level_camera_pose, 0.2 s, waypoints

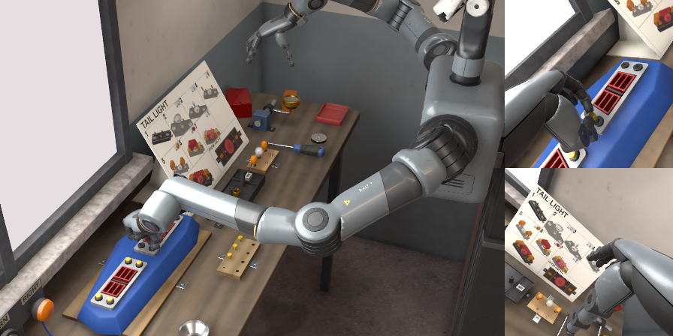R 55 822 1749, 0 100 0, -96 0 28, 96, tips 17 -13 122, 29 106 123, 6 107 125, -18 107 121. L -249 1098 1292, 2 99 13, 66 9 -75, 0, tips 17 -34 108, 25 -55 110, 6 -45 63, -13 -42 57. Base. Camera 1181, 0 56 83, 100 -1 0
R514705687500600500404500528096t500500500i500500500m500500500r500500500 L438775573502599513566509425000t500500500i500500500m500500500r500500500 B500500500

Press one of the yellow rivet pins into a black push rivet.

Lt501494498i500505498
